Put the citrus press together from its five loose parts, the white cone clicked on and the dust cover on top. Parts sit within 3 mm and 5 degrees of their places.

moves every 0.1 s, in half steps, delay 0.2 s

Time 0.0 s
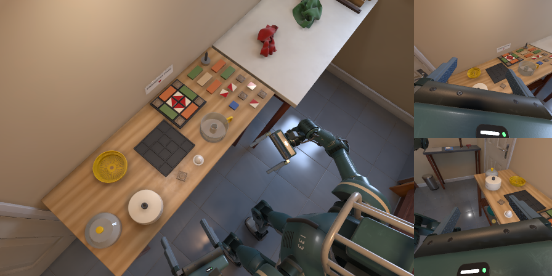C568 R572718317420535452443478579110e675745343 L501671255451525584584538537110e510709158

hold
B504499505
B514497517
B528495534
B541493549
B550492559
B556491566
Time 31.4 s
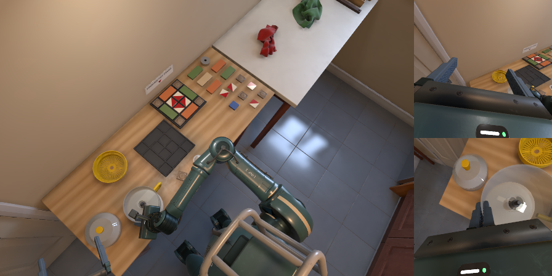C568 R456753261444583503506500600004e532698319 L431671243451525583584539538110e442709147

R500510500
hold
hold
hold
hold
R501508502499500498528
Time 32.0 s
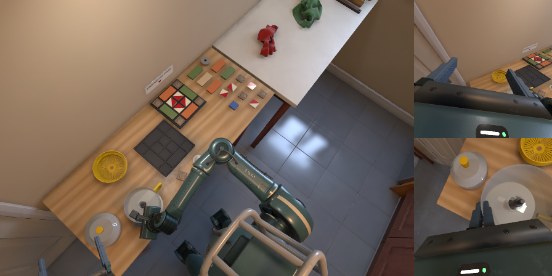C568 R456756261444583504506500600004e532700319 L431671243451525583584539538110e442709147

hold
hold
hold
hold
hold
hold
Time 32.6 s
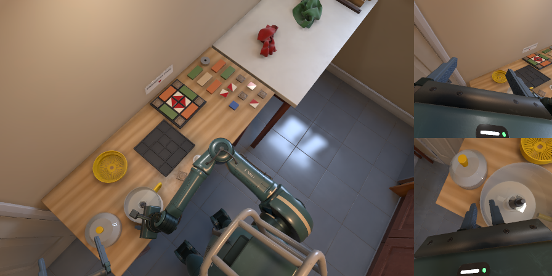C568 R456757261445583503506500600032e532701319 L431671243451525583584538538110e442709147

R500498500
R502490499
R506478499
R511460503
R515436505501498502500
R505430513499496503500
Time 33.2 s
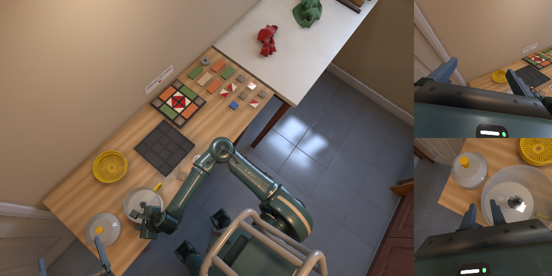C568 R457754261444583503506500600032e532699320 L431671243451525583584539538110e442709147

R489442529499492503500
R466466549500488504500
R448488567500484507500
R440508576498480508500
R437520583499480510500
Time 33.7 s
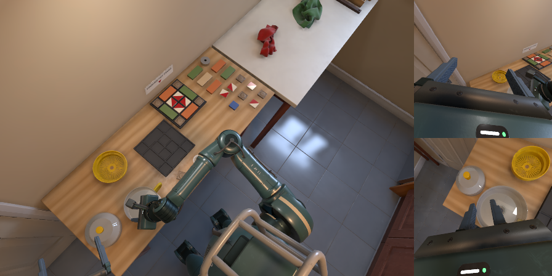C568 R454739269442581499498500600032e537694324 L431671243451525583584539538110e442709147

R437530583501480509500
R436532581501480509500
R438534580499478510500
R439536579499478510500
R446546570500482507500
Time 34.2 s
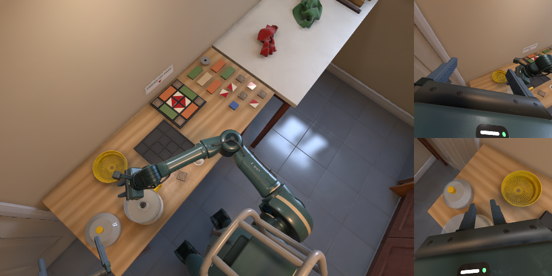C568 R436746292437576486479501598032e541704328 L431671243451525583584538538110e442709147

R458560554501486506500
R470574536500490504500
R485578518
R496566505501498502500
R500542500
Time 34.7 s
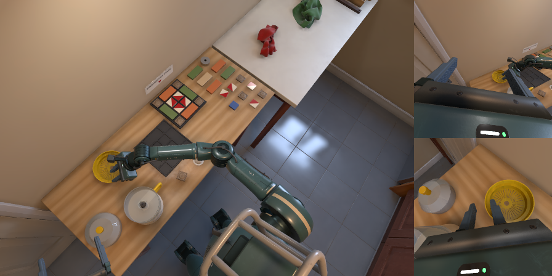C568 R425762307435573476466501594032e536718322 L431671243451525583584539538110e442709147

R499522498
hold
hold
hold
hold
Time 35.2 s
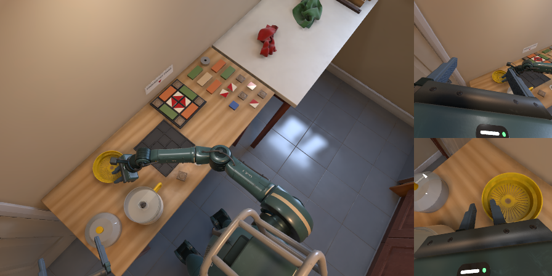C568 R424770307435572476465500594032e535723320 L431671243451525583584539538110e442709147

hold
R496508493
R492518486
R487532485
R480538489
R482532492
R490518494
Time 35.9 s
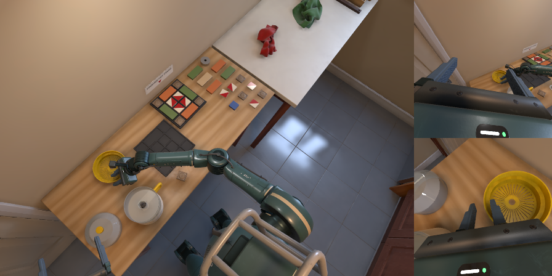C568 R422775305435572476465500594032e533725317 L431671243451525583584538538110e442709147

R496508498
hold
R500500500
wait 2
R500500500498500501468
hold
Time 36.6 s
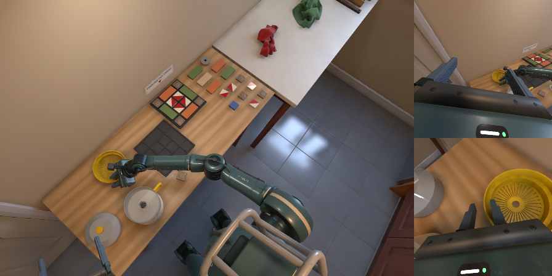C568 R420779304435572476465500594032e530727312 L431671243451525583584539538110e442709147

hold
hold
hold
hold
R500492500
